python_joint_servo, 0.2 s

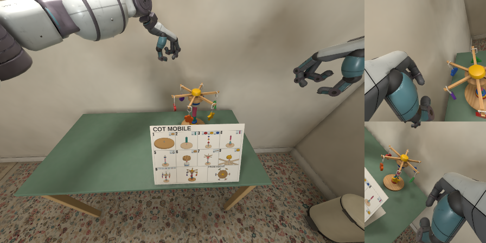R joints 143 91 -89 120 97 -74 9, 571 -438 446, 0 0 -100, 92 39 0, 17, tips 24 32 133, 26 84 135, 9 54 93. L joints 134 25 -95 64 108 -61 -13, 937 37 433, 1 0 -100, -64 77 0, 17, tips 24 -32 133, 25 -84 135, 9 -54 93. Torso joints 407. Base. Head -2 43. Camera 229 -3 643, 73 -3 -69, -4 -100 0
right.servo_j([2.495, 1.580, -1.551, 2.097, 1.694, -1.296, 0.156])
right.gripper.move(0.017)
right.move_thumb(0.024, 0.032, 0.133)
right.move_index(0.026, 0.084, 0.135)
right.move_middle(0.009, 0.054, 0.093)
left.servo_j([2.334, 0.442, -1.652, 1.112, 1.893, -1.056, -0.232])
left.gripper.move(0.017)
left.move_thumb(0.024, -0.032, 0.133)
left.move_index(0.025, -0.084, 0.135)
left.move_middle(0.009, -0.054, 0.093)
torso.move(0.407)
base.move(0.000, 0.000, 0.000)
head.move(-0.042, 0.756)

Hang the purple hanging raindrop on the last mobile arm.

finish()
